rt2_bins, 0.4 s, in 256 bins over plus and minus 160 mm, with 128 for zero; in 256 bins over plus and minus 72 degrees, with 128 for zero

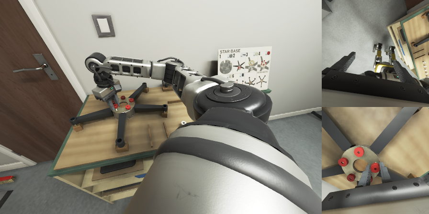R 479 -305 98, -1 -2 -100, -10 99 -2, 25. L 295 235 485, 0 0 -100, 0 -100 0, 110. Base. Head -60 42. Camera 82 -72 449, 37 -64 -67, -87 -50 0

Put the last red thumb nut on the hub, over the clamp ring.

0 128 128 122 128 128 128 255 128 128 128 128 128 128 0 128 128 128 128 128
